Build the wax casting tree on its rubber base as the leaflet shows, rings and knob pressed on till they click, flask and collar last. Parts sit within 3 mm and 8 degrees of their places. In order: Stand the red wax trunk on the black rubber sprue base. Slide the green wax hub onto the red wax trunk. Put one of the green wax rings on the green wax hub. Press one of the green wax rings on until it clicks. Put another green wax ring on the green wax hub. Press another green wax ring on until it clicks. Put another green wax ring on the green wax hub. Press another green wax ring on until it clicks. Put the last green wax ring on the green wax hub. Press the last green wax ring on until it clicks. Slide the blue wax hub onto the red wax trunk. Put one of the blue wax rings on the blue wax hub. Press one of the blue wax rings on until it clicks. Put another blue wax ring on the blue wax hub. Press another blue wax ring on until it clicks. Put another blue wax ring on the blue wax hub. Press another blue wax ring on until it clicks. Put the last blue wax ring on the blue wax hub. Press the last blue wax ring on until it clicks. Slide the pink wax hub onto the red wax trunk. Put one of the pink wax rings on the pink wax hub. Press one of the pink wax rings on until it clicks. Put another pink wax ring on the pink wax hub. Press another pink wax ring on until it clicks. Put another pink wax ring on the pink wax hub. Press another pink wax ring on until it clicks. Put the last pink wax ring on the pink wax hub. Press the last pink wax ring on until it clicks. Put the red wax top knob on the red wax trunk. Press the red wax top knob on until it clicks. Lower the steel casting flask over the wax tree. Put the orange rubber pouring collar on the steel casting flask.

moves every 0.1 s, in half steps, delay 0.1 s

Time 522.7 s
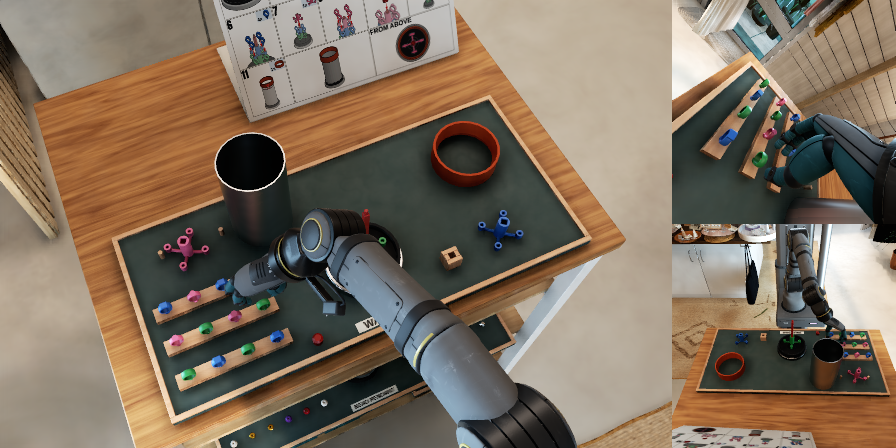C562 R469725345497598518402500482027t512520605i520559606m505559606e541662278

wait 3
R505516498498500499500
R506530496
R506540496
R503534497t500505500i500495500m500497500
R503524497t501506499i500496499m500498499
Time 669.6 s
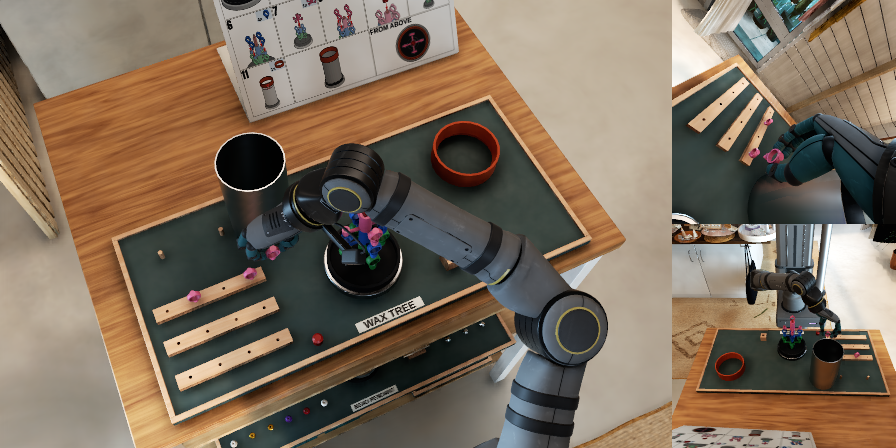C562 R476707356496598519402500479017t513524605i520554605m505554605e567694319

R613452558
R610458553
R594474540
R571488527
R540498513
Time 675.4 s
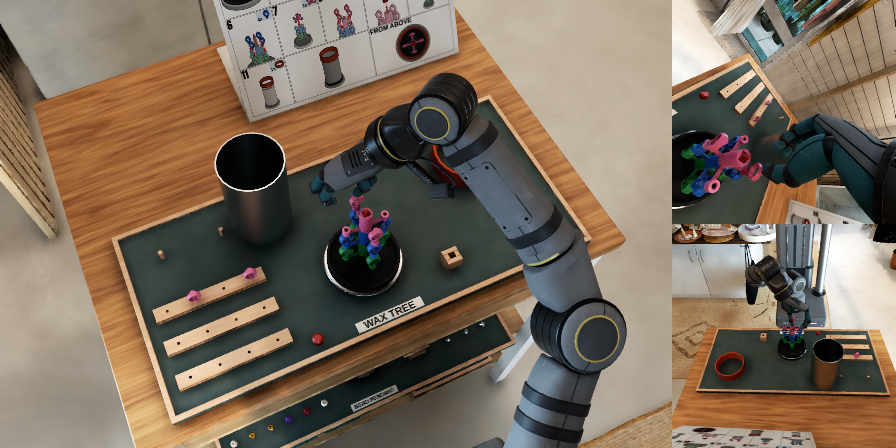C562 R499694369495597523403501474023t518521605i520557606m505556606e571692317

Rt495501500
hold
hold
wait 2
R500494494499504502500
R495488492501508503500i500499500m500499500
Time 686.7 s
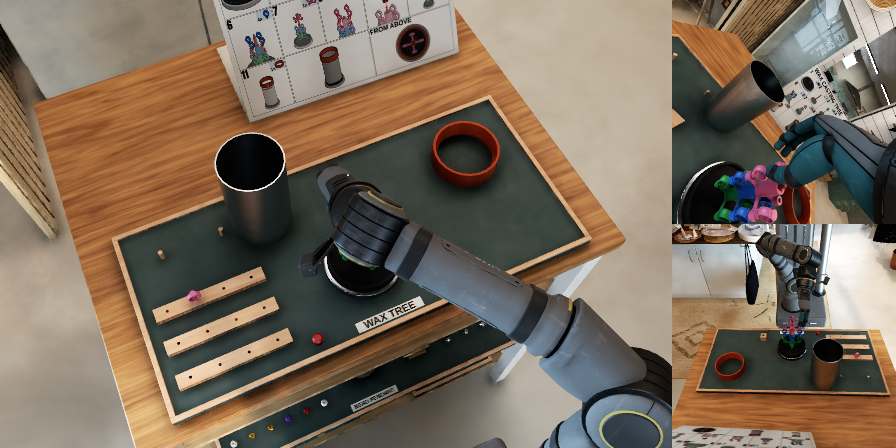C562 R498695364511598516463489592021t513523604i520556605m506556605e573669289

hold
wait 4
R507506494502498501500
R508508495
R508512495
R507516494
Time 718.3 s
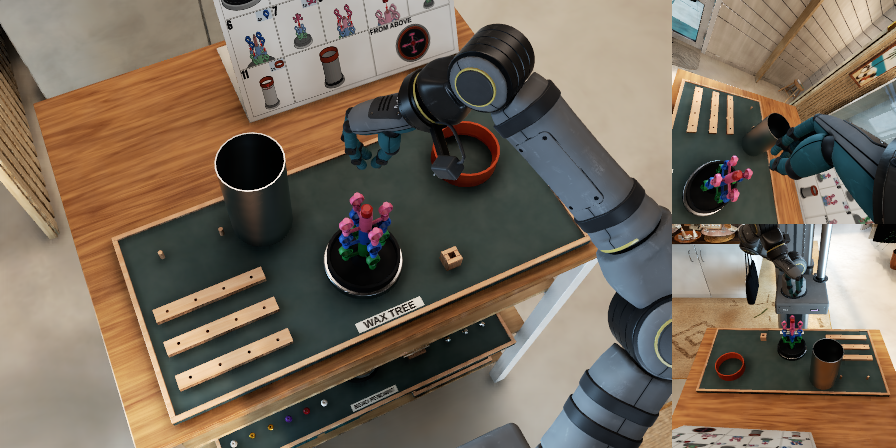C562 R507666364500600500406500535002t513532605i520547606m505546605e581660306

hold
hold
Rt500496501i500505501m500502501
Rt500479502i501524501m501515502
Rt498459498i501545495m501538499
Rt499448488i500551486m499552490
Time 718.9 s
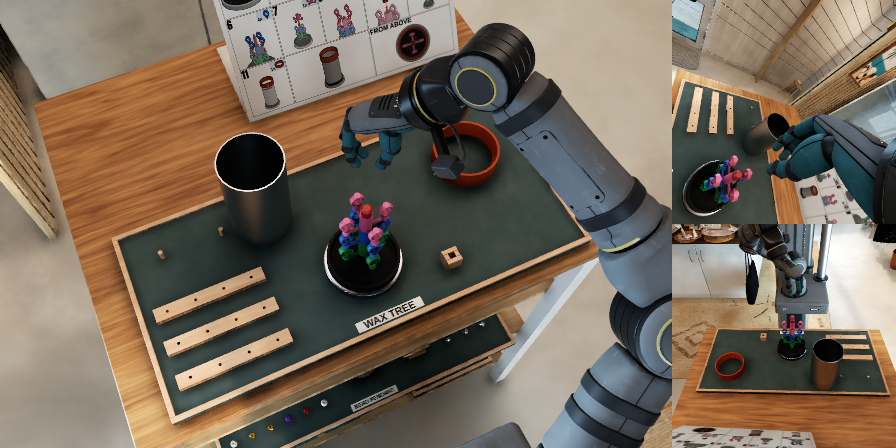C562 R507666364500600500406500535024t513521606i521561607m505555607e582660306

Rt499457485i498537485m498545486
Rt501473485i496520488
Ri497510493m499513492
Rt501495495m499507495
Rt500499499i499501500m499501500
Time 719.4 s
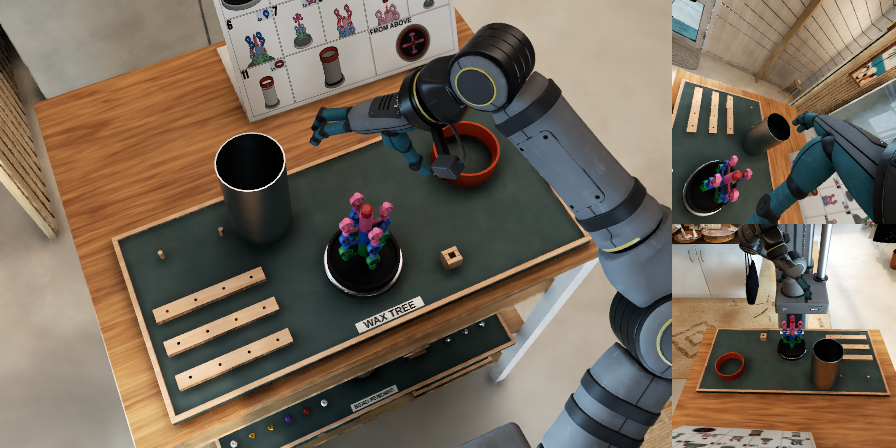C562 R507666364500600500406500535081t512470590i518608591m504608593e582660306

R491510501500506500500t500502501i500499501m500499501
R473522509500512500500t501500500i500499500m500500501
R447538520500524500500t500502502i500497502m500499501
R424552531500532500500t500509507i500493505m500496502
R411562536502538501500t500502502i500499502m500499501
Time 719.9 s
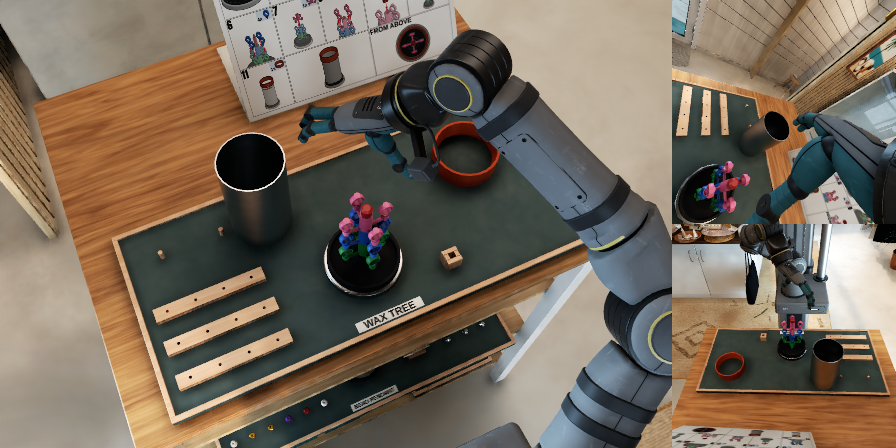C562 R501670366500600500410501543081t513471591i518607592m503608593e580659307

R403566540502542501500t500504503i500498501m500497501
R402566542502544501500t500497497i500502498m500501499
R402566542501544503500t500497498
R405564541503542503500i500502499e394516543
R409564536504540501500m500501500e392526542
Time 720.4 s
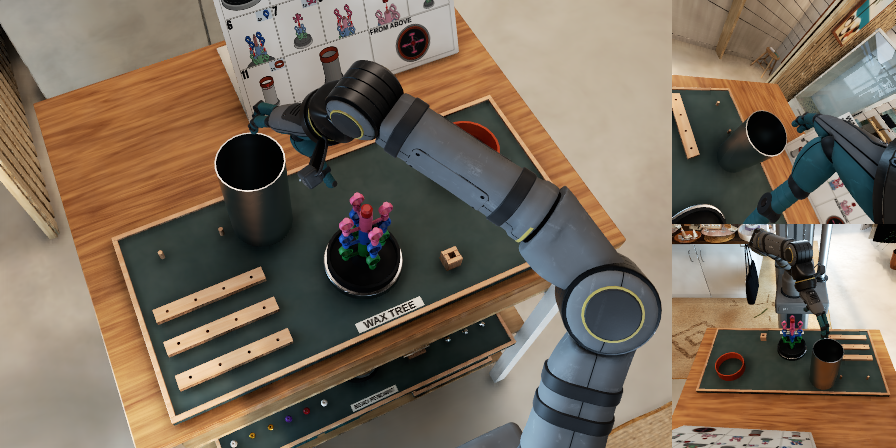C562 R480683376501600499427501568081t513473593i518606593m503607593e566656311

R425556529504534501500
R445546520502524501500
R470530510501514503500
hold
R501506498
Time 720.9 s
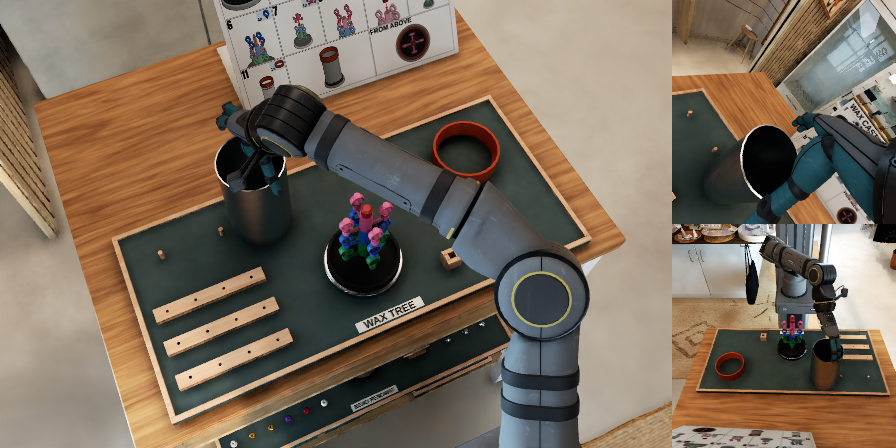C562 R467693381500600499441501581081t513472592i518607593m503607594e551658315

R504502495502500501500
R504500495
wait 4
R505500498
R505498498
hold
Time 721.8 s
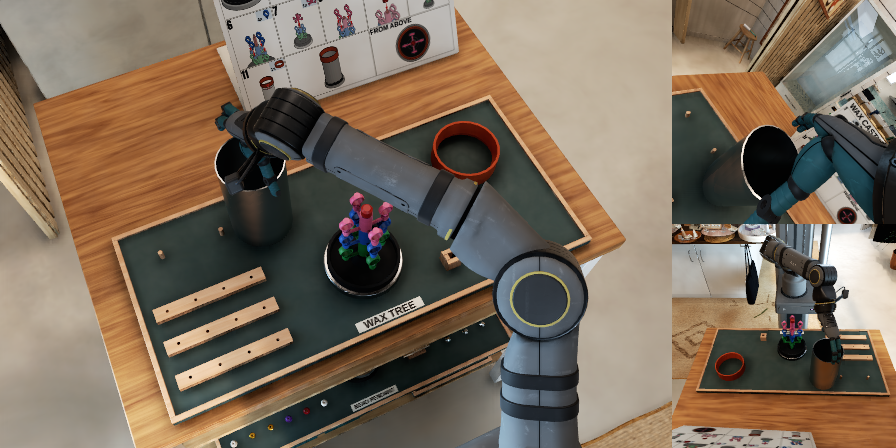C562 R467694382500600500442500581081t513472592i518607593m503607594e551658315

hold
R504500495
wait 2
R504510495
R502524494
R502534494
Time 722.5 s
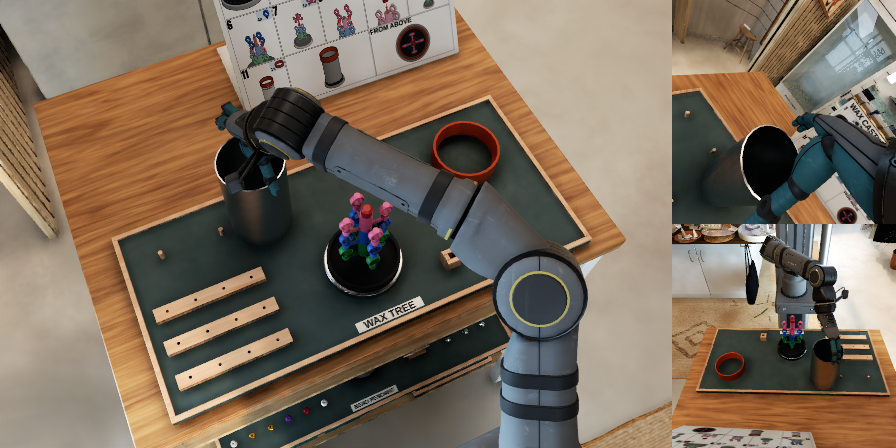C562 R466694382500600500442500581081t513472592i518607593m503607594e551658315

R504532495t500501501i500499501m500499501
R504524495t500505504i500495504m500495504
R506514496t500505503
Ri500495504m500495504
Rt500502501i500494504m500495504
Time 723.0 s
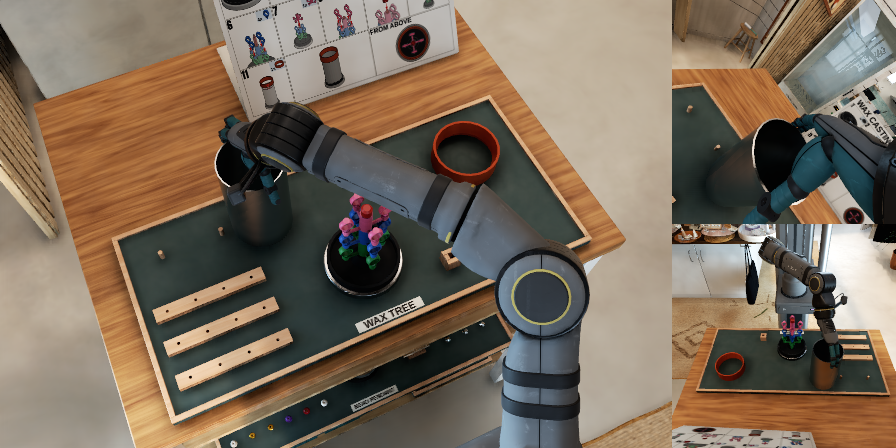C562 R466700381500600500442500581081t513476595i518603596m503603597e552659316

Ri500499501m500495504
Rt500502502m500494504
Rt500503502m500498501
Rt500503502i500499500m500499500
Rt500504502
hold
Rt500503502
hold
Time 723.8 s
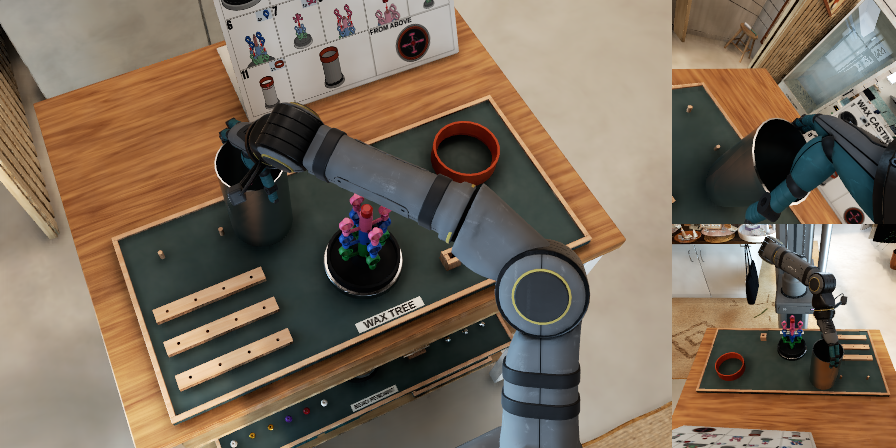C562 R466700382500600500442500581081t513482599i518602596m503600600e552659316

hold
Rt500501500
Rt500499500i500499501m500497501
Rt500505502i500494503m500494502
Rt500516504i499487505m500490502
Rt501528505i499481507m500487503
Rm500487502
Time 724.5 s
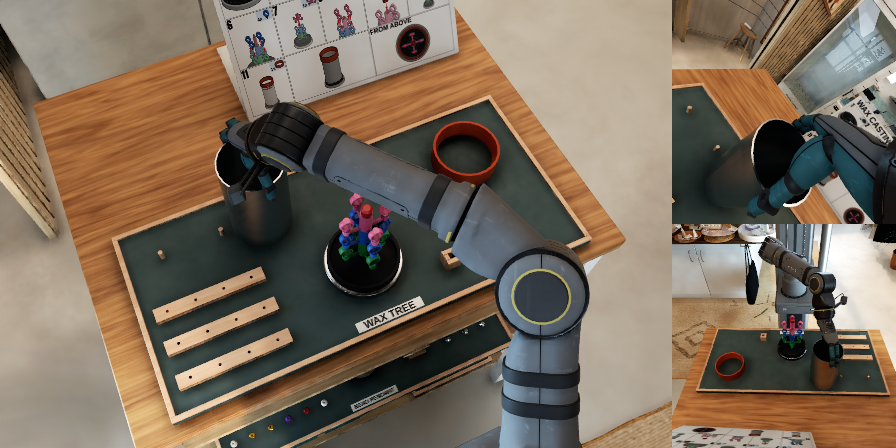C562 R466700382500600500442500581081t513489602i518598598m503598601e552659316

Ri499483505m501486502
hold
hold
Rt500522503
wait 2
R505484493
R507464492
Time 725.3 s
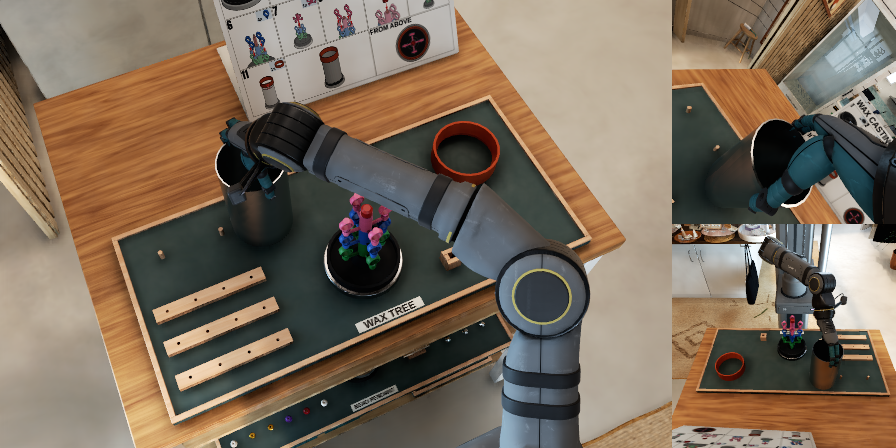C562 R466700382500600500442500581081t513490602i518597598m503597601e552659316

R518436486
R534412479501502503500t498524503i499487504m501489502
R549390472501506503500
R559382469499510502500
R564378467500512500500
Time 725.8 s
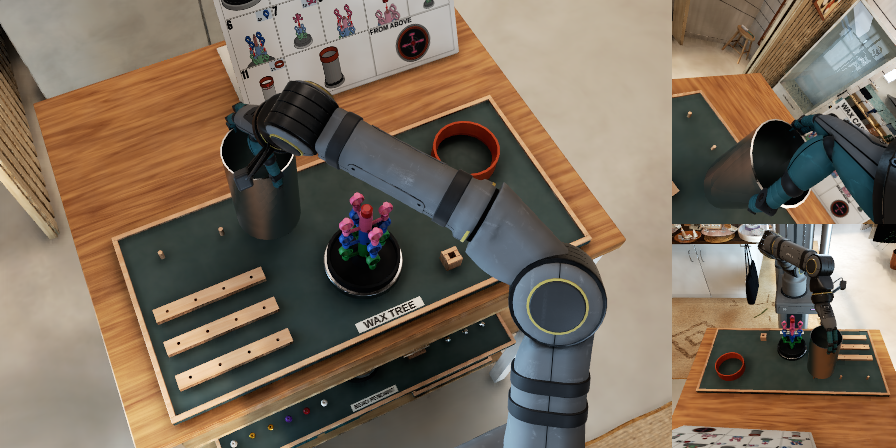C562 R471685379500600500443500582081t513489602i518596599m503596601e554655312

R567380466500514500500
R569382466500514500500
R574386464499514502500
R584398460499514502500
R596414456502514501500t498523503m501487502
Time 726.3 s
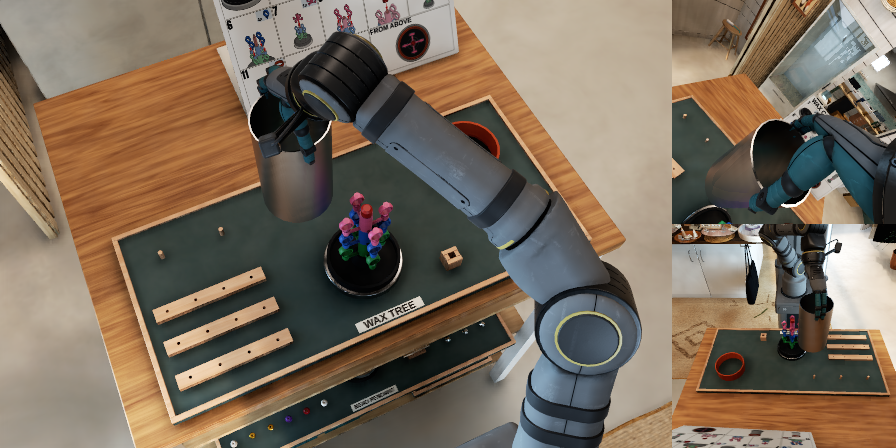C562 R484661373500600500452500588081t513490602i518597599m503597601e557647303

R607438449500512500500e542490469
R608464447500512500500e557496468
R593488452
R570504463500508500500
R542508475
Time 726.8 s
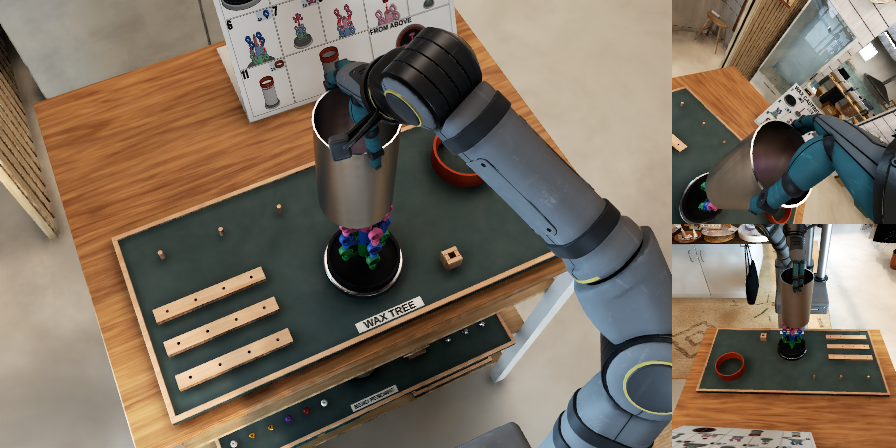C562 R504652364500600500459500591081t512489602i518596599m503596601e569643292

hold
hold
hold
hold
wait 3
R506512496
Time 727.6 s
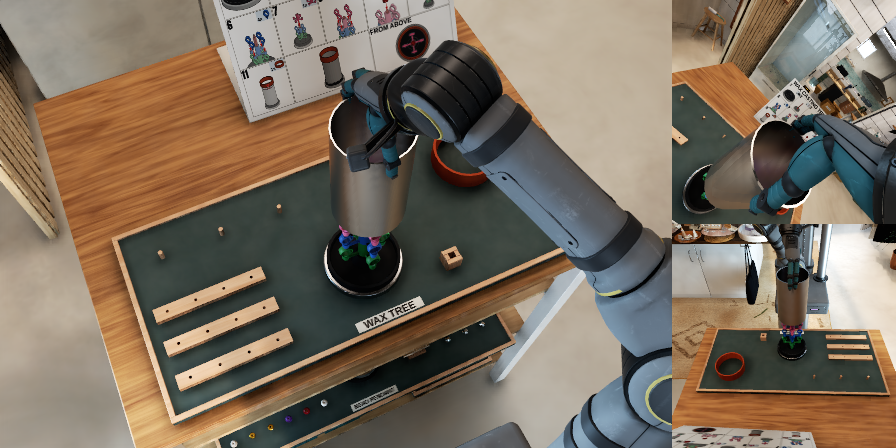C562 R507653362500600500461500592081t512489602i518596599m503596602e574643290

R506528496501500503500
R507550494503500503500
R507566492505500504500
R506578490506498502500t500523503
R507582488506500502500e524516505
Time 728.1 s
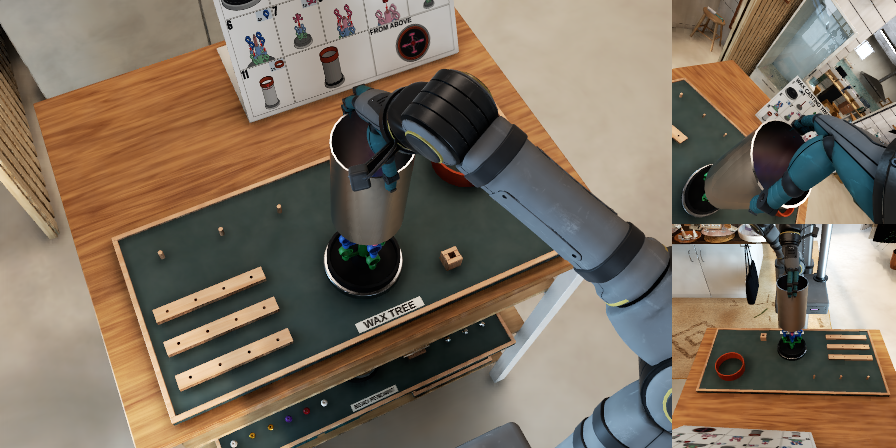C562 R507661362499600502461498592081t512489602i518596599m503596602e578645289

R505584487506500502500
R505584487505500504500
R507584488505500504500
R507580488505500504500e509508505
R507572488506500502500
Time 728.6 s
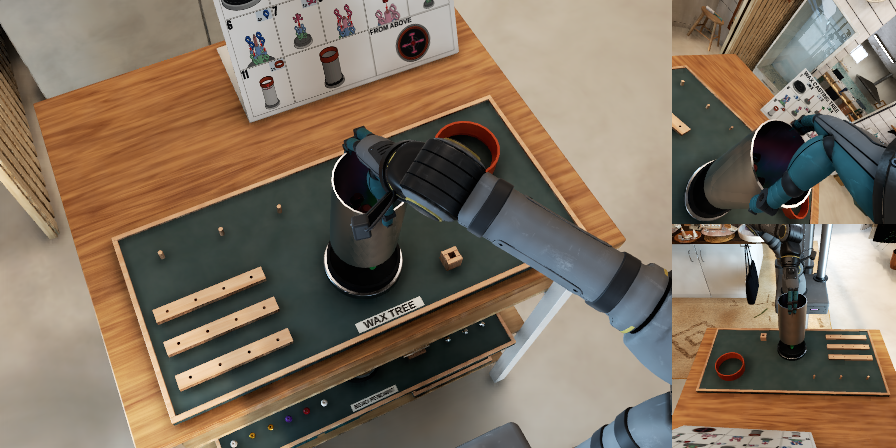C562 R507680361497600506461493592081t513489602i518596599m503596602e585648285

R504560489
R504536491
hold
hold
hold
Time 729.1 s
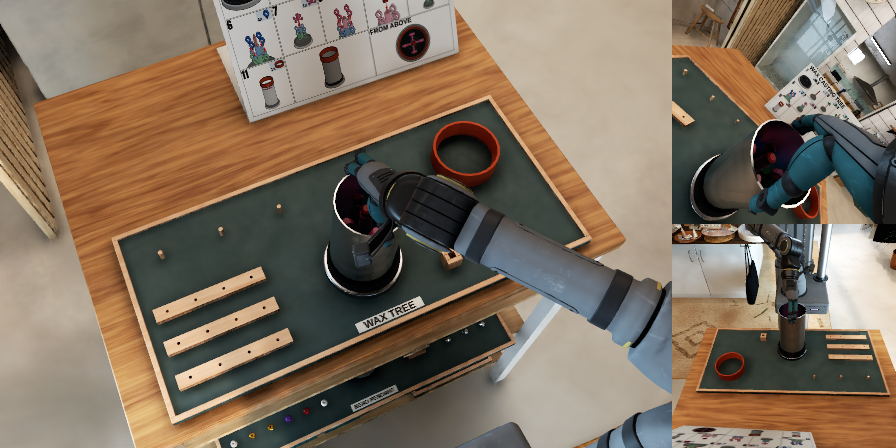C562 R508690360497600508461491592081t513489602i518596599m503596602e588649283

hold
Rt500523503i498487504m502486502
hold
hold
hold
R503502493
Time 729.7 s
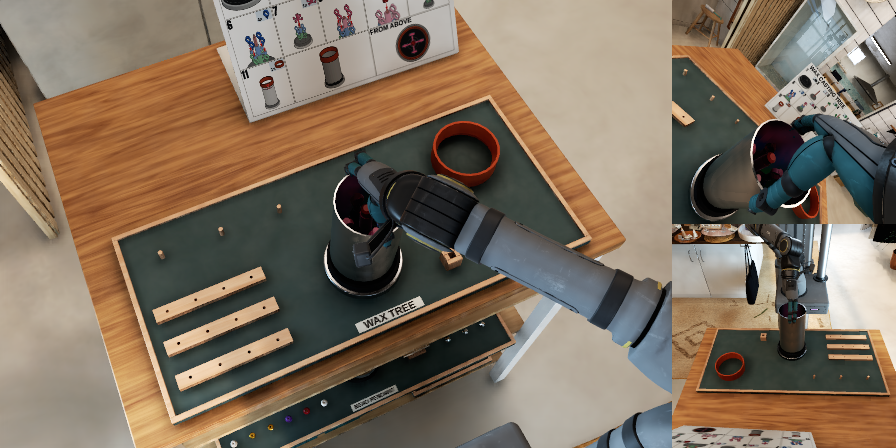C562 R508690360497600508461491592081t513489602i518596599m504596602e588649283

R503506493502500501500
R503508493
R505506491
R505504491501498503500
R506500490
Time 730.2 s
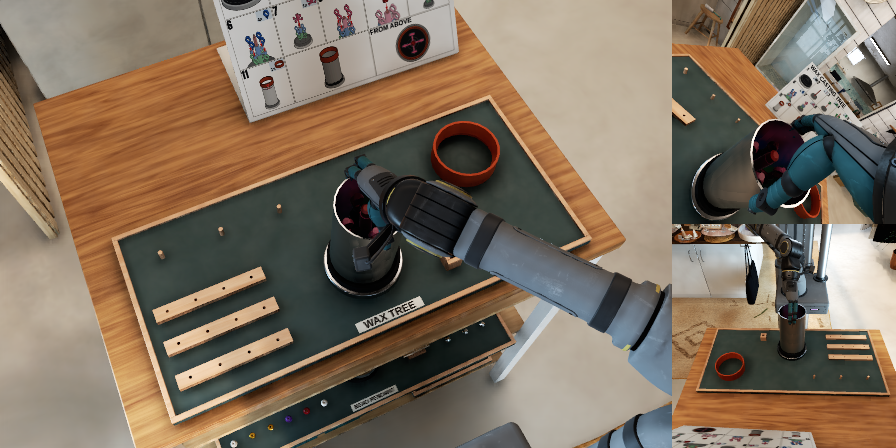C562 R508692360497600509461491592081t513489602i518596599m504596602e588649283

R504500489
R504500489500500500500
R503502493
R501502496498500499500
R499504502494500498500
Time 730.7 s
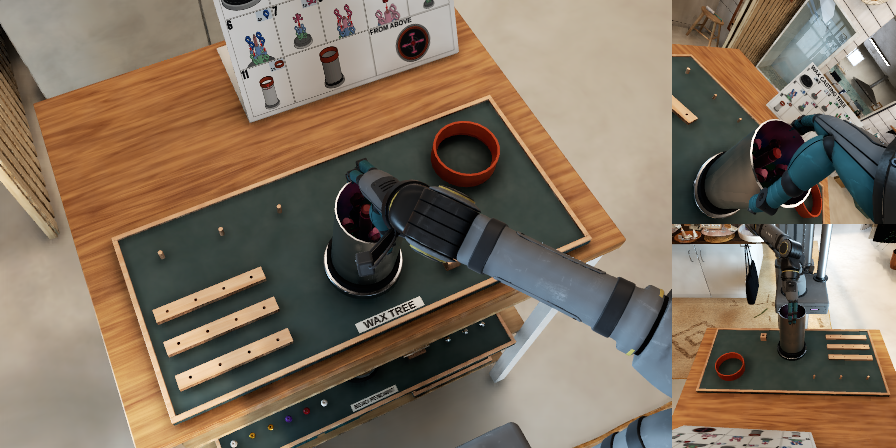C562 R508693359496600509460490591081t513489602i518596599m504596602e589649282

R498502506493500497500
R497502507493500497500
R497502507493500497500
R499502508493500497500
R498504506493500497500
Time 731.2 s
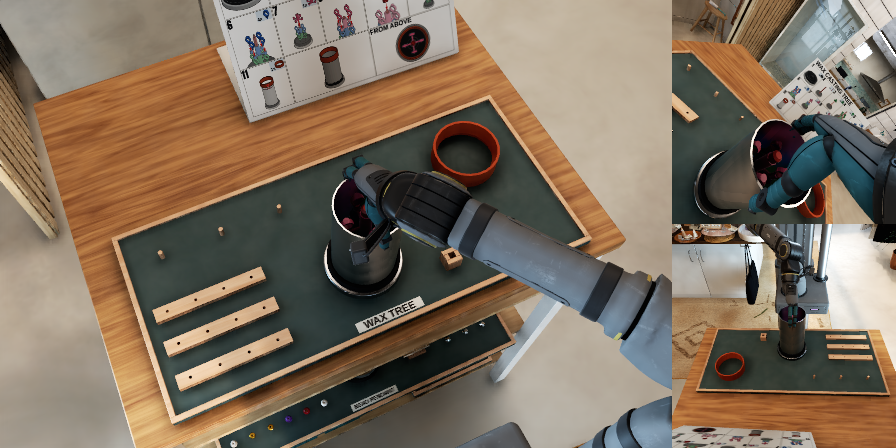C562 R507694361498600504460496592081t513489602i518596599m504596602e586648285

R499502502
hold
R503500497
hold
R504500495
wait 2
R504504495t499512502i499494502m501493501
R504502495t500499500i500500501m500500501
Ri500501499m500501499
Rt500498499i500501499m500501499
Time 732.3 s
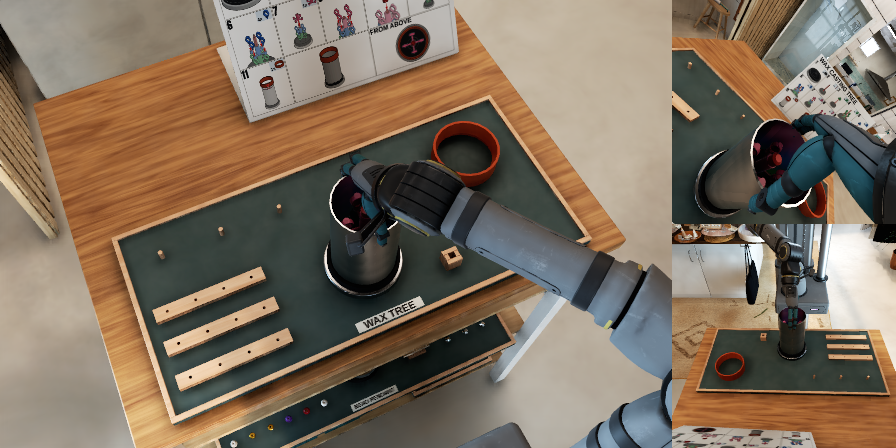C562 R507694363500600501460499592081t513488602i519599598m504598601e584648287

Rt500499499i500501498m500502498
Rt500499499i500502498m500503498
Rt499491495i499509493m500508494
Rt500486491i499510494m500509493
Rt497488492
Rt500493494
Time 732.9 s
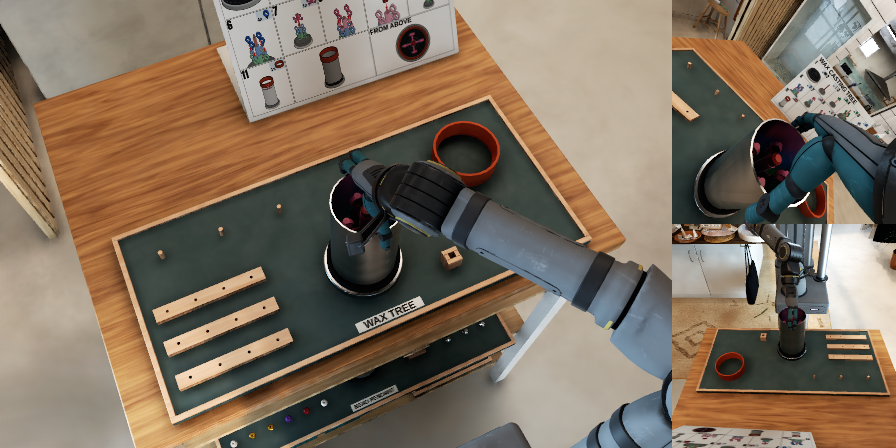C562 R507694363500600501460499592081t513478597i518606592m503605595e584648287

Ri499500500
Ri500498501
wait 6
R503488493e488504525
R503472493
R502456494
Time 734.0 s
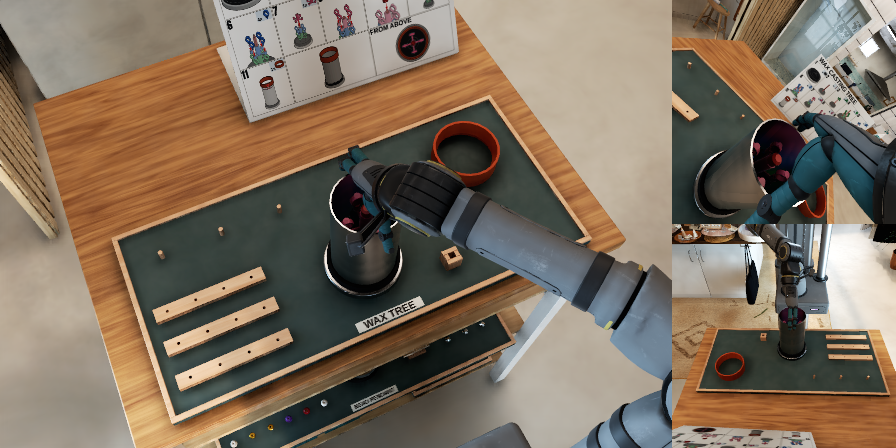C562 R507694363500600501460499592081t513471591i518607591m503608593e584648287

R504450495
R504454495
R504462495
R502478494
hold
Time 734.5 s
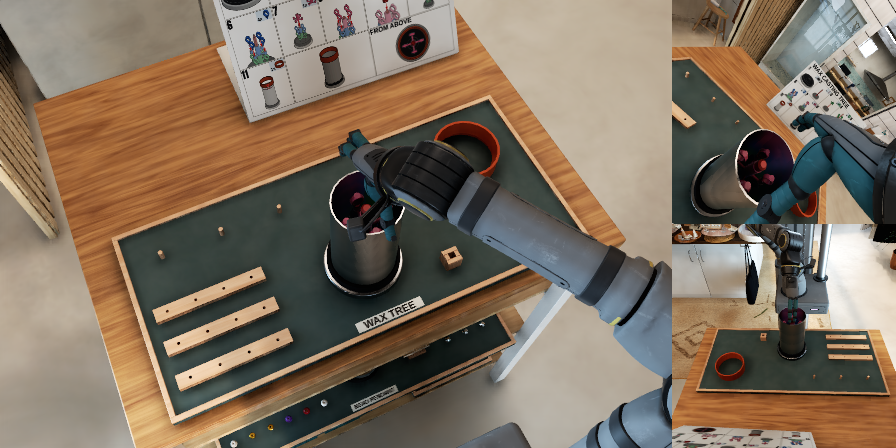C562 R507684362499600501460499592081t513471591i518607591m503608593e584648287

hold
hold
hold
Rt500501502i500498503m500499501
R504502495t502506506i501493507m501495505
Rt500513509i502487510m501488509
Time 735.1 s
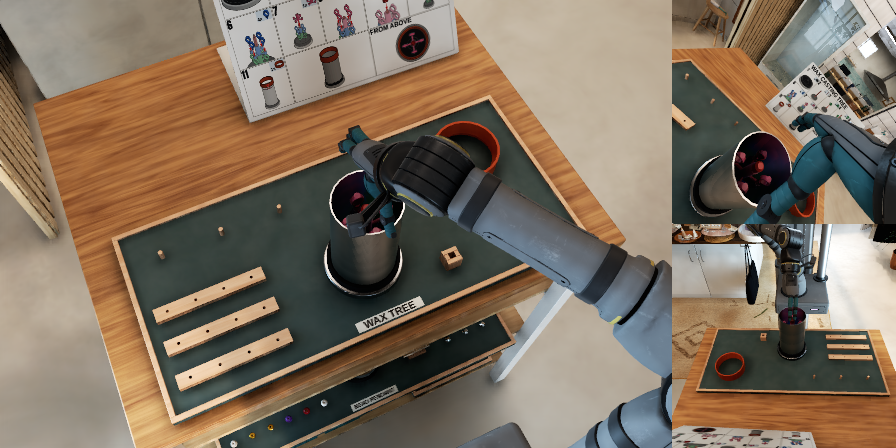C562 R507683362499600501460499592081t513472592i518607593m503608593e583647287

Rt501515509i502487509m502484510
Rt501512507i501490506m501486508
Ri500492503
Rt499504501i500495502
hold
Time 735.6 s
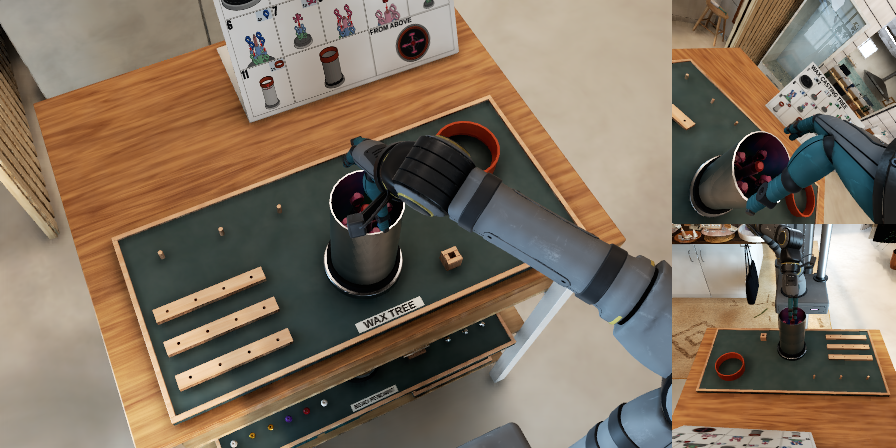C562 R507683362499600501460499592081t515488603i520590604m505590605e583647287

R506502496t498507501i501498500m500497500
R522504509t499512501i500493500m500492500
R543508523t499516501i500489500m500488500e503516527
R571514543t500514500m500488500e514526531
R590522556500502500500t500512500i500491499m500488500e519530533
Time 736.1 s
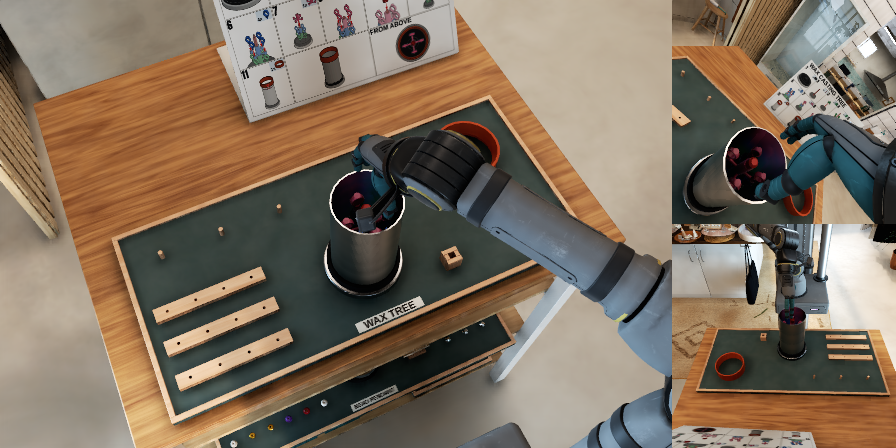C562 R510683365499600501460499592063t513503604i520577606m505580605e584648287

R600534564500508500500t500511500i500488500m500488500e516528532
R601546567500516500500t500511500i500488500m500488500e509524531
R593562564500520500500t500510500i500488500m500488500e504524534
R585572563500522500500t500501500i500499500m500499500
R576586557500522500500t501510498i500494499m500495498
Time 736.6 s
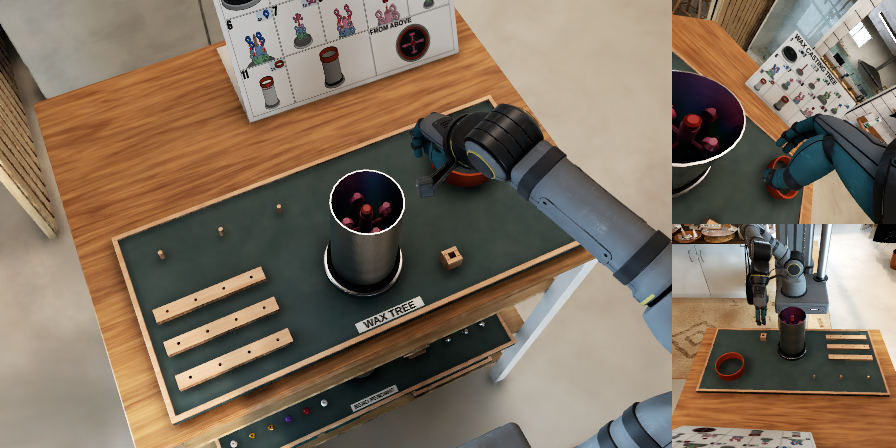C562 R530692380499600501468499595030t513519604i520561605m505562605e590654289

R571594555500522500500t500501500i500496500m500496500
R565600553500522500500t500505499i500496499m500496499
R562602552500522500500t501514496i499492498m500491498
R556600549500520500500t500498500i500501500m500501500
R553594546500518500500t500506499i500497500m500497500e491546563
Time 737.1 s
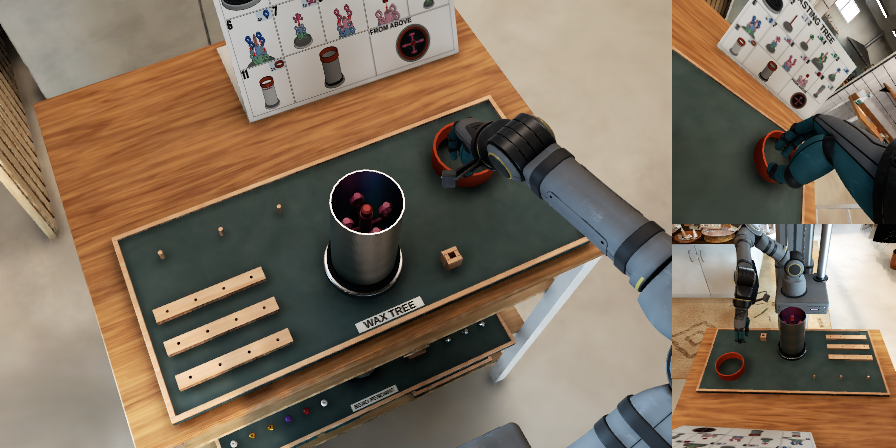C562 R544712392499600500484500599014t513529602i519555604m505556604e591658294

R541578537501514498500t499492503i501503502m500502502e493544557
R531558525503510499500
R517534511
Rt500497500
hold
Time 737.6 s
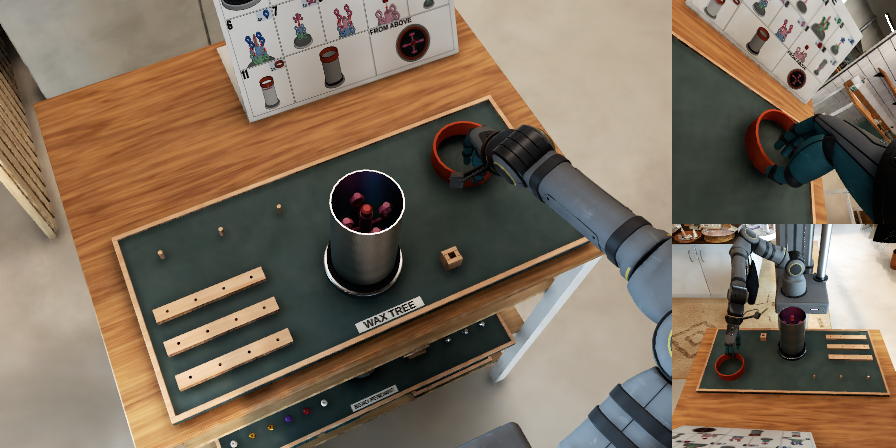C562 R552726399500600500492500600023t512522605i520558606m505557606e592663300

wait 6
R501498498
hold
hold
hold
R500514496
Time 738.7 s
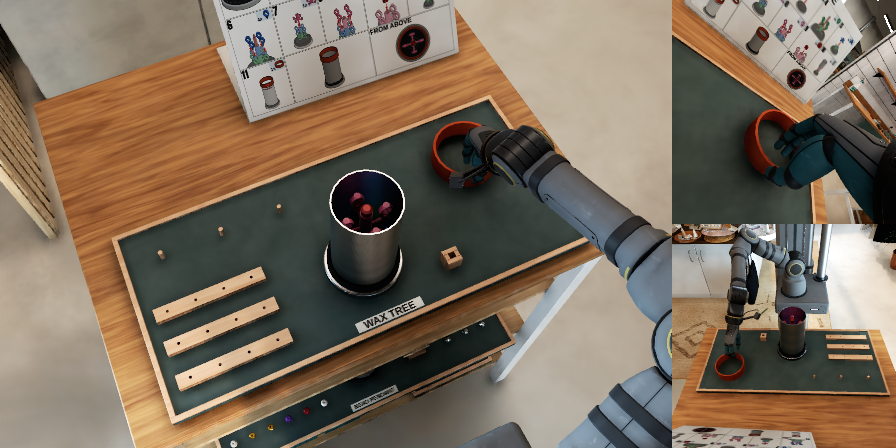C562 R551726400500600500492500600024t512521604i520558606m505557606e592664300

R499530497
R499538497
R499534497500500500500t500503500i500495499m500497499
R500522496t500505500i500493499m500494499
Rt500505500m500495500
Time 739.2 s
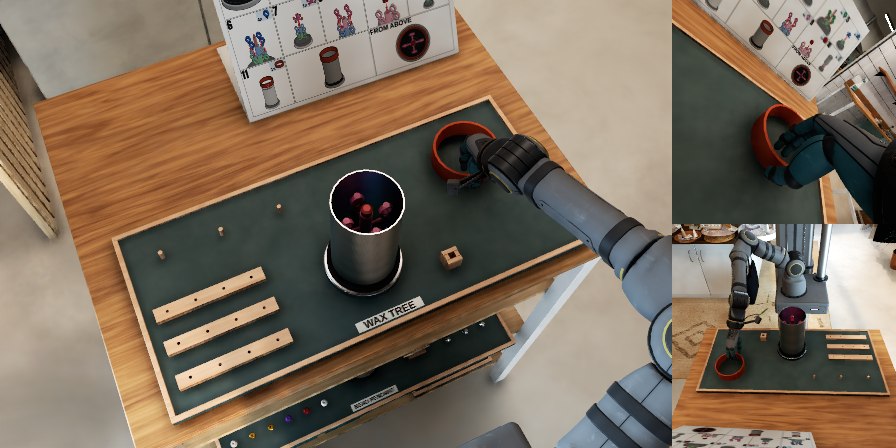C562 R551731400500600500492500600021t513522604i520555605m505556605e592665302

Rt500504500i500495500m500496500
Rt500504500i500496500m500496500
Rt500504500i500496500m500495500
Rt500504500i500495500
Rt500504500i499500500m500495500
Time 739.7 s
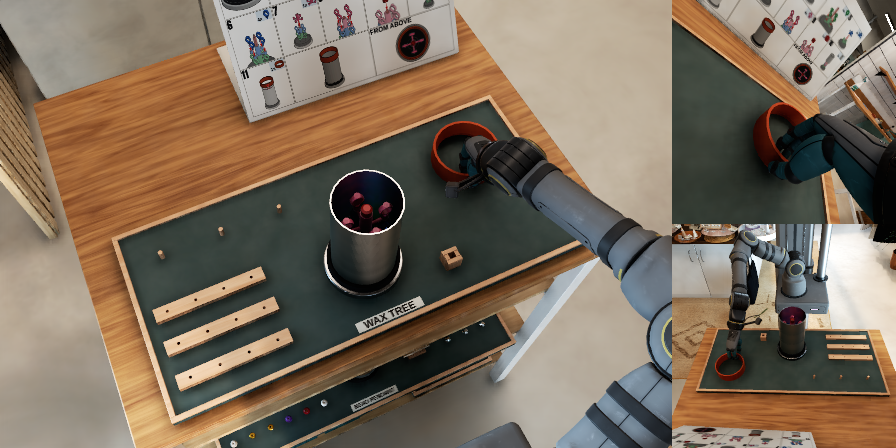C562 R551732400500600500492500600007t513529604i520548605m505548605e592665302

Rt500504500i500501500m500495500
Rt500502499i499498499m500499499
Rt501507498i499495499m500497498
Rt501511496i499492498m500495497
Rt501509497i499495499m500496498
Rt501509497i499494498m500495498
R501498496
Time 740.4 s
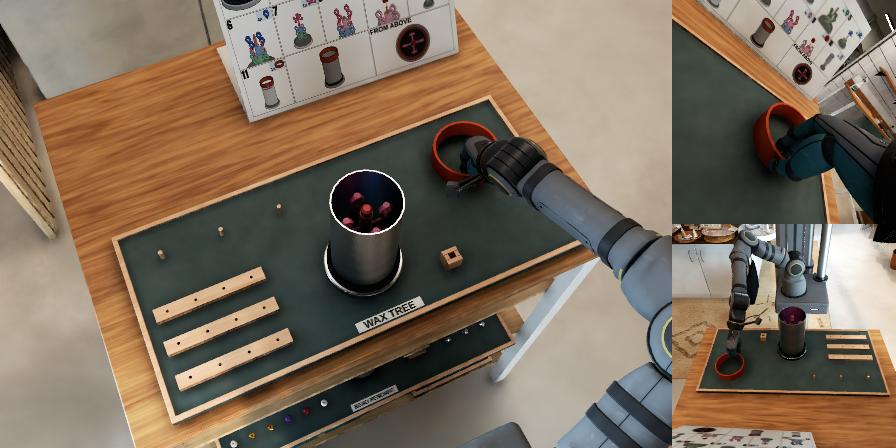C562 R551732400500600500492500600003t513531604i520547606m506547605e592665302

R501482496t501510497
R501464496
R500440494
R496424488502498501500m499495497
R481410476504494501500t501510496i499494498m499494497
R469400462506490502500t501510496
